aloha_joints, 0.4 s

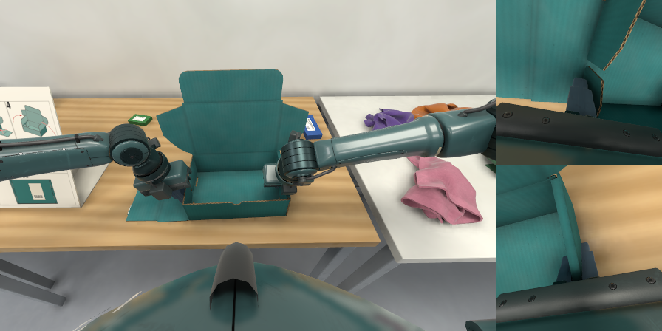R joints 89 34 -112 115 -128 69 -88, 465 -112 24, 44 -1 -90, -1 -100 0, 9. L joints 84 50 -101 114 81 -62 66, 424 148 32, 10 -24 -97, 1 -97 24, 0. Torso joints 351. Base. Head -3 47. Camera 108 -4 479, 69 -3 -72, -5 -100 0
[1.474, 0.874, -1.766, 1.982, 1.418, -1.090, 1.152, 0.00, 1.556, 0.594, -1.948, 1.999, -2.236, 1.213, -1.528, 0.08, 0.351, 0.000, 0.000, 0.000, -0.048, 0.812]

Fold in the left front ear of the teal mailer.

[1.467, 0.739, -1.762, 1.998, 1.366, -1.100, 1.317, 0.00, 1.546, 0.592, -1.955, 1.999, -2.262, 1.205, -1.515, 0.00, 0.350, 0.000, 0.000, 0.000, -0.051, 0.811]
